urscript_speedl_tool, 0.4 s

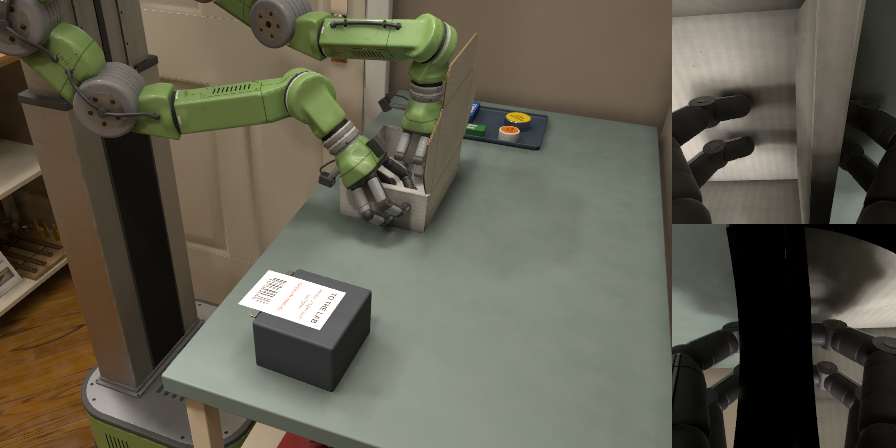R 114 569 888, 64 72 -27, 39 -1 92, 5, tips 19 -10 129, 18 11 127, -18 11 129, -18 -10 129. L 166 597 1094, 0 100 -2, 47 2 88, 48, tips 18 33 131, 18 -32 130, -18 -32 131, -18 32 131. Base. Camera 597, 0 55 83, 100 0 0

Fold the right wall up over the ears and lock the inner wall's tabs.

speedl(in_tool([0.030, -0.002, 0.030, 0.00, 0.00, 0.00]), a=5) # right
rq_move(255) # right
set_thumb([0.000, 0.000, 0.000]) # right
set_index([0.000, 0.000, 0.000]) # right
set_middle([0.000, 0.000, 0.000]) # right
set_ring([0.000, 0.000, 0.000]) # right
speedl(in_tool([0.002, -0.001, -0.001, 0.00, 0.00, 0.00]), a=5) # left
rq_move(146) # left
set_thumb([0.000, 0.000, 0.000]) # left
set_index([0.000, -0.004, -0.002]) # left
set_middle([0.000, -0.002, 0.000]) # left
set_ring([0.000, 0.000, 0.000]) # left
set_base([0.000, 0.000, 0.000])
